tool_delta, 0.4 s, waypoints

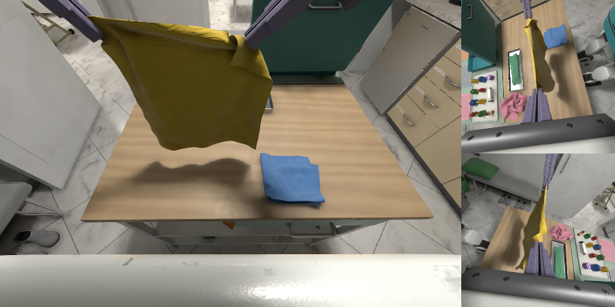R 40 126 333, -67 72 17, -1 -24 97, 2. L -227 114 330, 38 90 22, 1 23 -97, 2. Base. Head 0 55. Camera 1309, 0 82 57, 100 0 0

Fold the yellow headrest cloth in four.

R489549523488497490501 L482451520515500506498 B500500500
